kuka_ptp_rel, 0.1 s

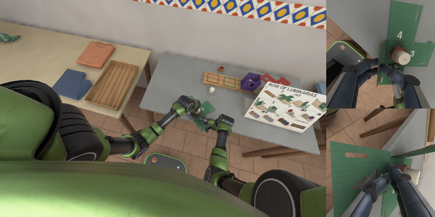R joints 8 -1 84 5 -80 -67, 505 -181 4, 39 60 -69, 37 59 72, 0, tips 0 22 140, 12 22 157, -12 22 157. L joints -33 8 89 14 -52 161, 510 -84 91, 8 -9 -99, 67 -73 12, 0, tips 0 6 141, 12 -9 144, -12 -8 144. Torso joints 723. Base. Camera 91 18 908, 43 12 -90, 27 -96 0

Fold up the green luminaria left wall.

R: PTP_REL {A1 0.00, A2 -0.04, A3 0.06, A4 0.00, A5 -0.01, A6 0.01}
R: SET_index({index_x 0.0, index_y -1.1, index_z -0.6})
R: SET_middle({middle_x 0.0, middle_y -1.6, middle_z -1.1})
L: PTP_REL {A1 -0.20, A2 1.76, A3 -1.93, A4 -0.42, A5 -1.12, A6 0.50}
L: SET_thumb({thumb_x 0.0, thumb_y 3.2, thumb_z 2.1})
L: SET_index({index_x 0.0, index_y -2.2, index_z 1.4})
L: SET_middle({middle_x 0.0, middle_y -3.2, middle_z 2.1})
